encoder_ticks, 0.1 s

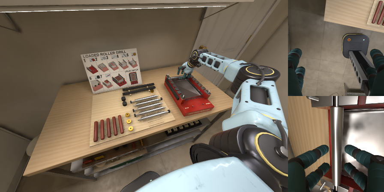R joints 102 72 -112 59 -80 57 -1, 558 -614 121, 42 -9 -90, -88 22 -43, 26, tips 19 -20 131, 19 22 131, -19 22 131, -19 -20 131. L joints 6 126 23 105 134 -104 116, 350 338 388, 0 0 -100, 0 -100 0, 112, tips 19 66 131, 19 -66 131, -19 -66 131, -19 66 131. Torso joints 717. Base. Head -28 46. Camera 125 -40 558, 61 -33 -72, -48 -88 0
3203,2872,777,2717,1137,2699,2032,26,19,-20,131,19,22,131,-19,22,131,-19,-20,131,2119,3484,2304,3247,3573,868,3373,112,19,66,131,19,-66,131,-19,-66,131,-19,66,131,717,0,0,2048,1725,2569

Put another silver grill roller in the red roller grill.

3246,2924,804,2801,1149,2791,1889,27,19,-21,131,19,23,131,-19,23,131,-19,-22,131,2118,3484,2304,3247,3572,869,3373,112,19,66,131,19,-66,131,-19,-66,131,-19,66,131,717,0,0,2048,1726,2569
